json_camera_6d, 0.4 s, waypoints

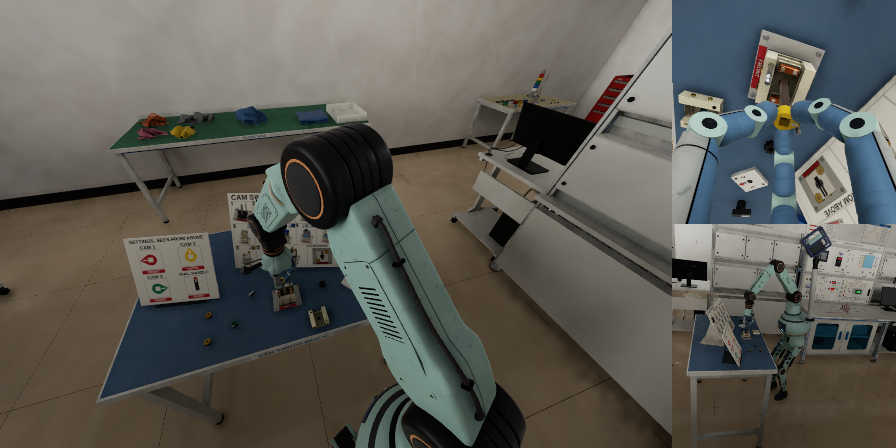R -176 182 732, -2 74 68, -6 -68 73, 13, tips 0 -15 147, 13 7 146, -12 7 146. Base. Camera 748, 0 -74 -68
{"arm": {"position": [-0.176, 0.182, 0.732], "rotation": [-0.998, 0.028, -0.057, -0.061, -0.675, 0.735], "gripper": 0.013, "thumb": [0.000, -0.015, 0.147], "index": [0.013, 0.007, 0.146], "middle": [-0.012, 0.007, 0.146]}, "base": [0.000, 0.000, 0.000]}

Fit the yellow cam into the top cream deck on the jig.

{"arm": {"position": [-0.177, 0.184, 0.734], "rotation": [-0.998, 0.028, -0.056, -0.060, -0.675, 0.735], "gripper": 0.000, "thumb": [0.000, -0.008, 0.144], "index": [0.005, 0.002, 0.142], "middle": [-0.004, 0.003, 0.142]}, "base": [0.000, 0.000, 0.000]}
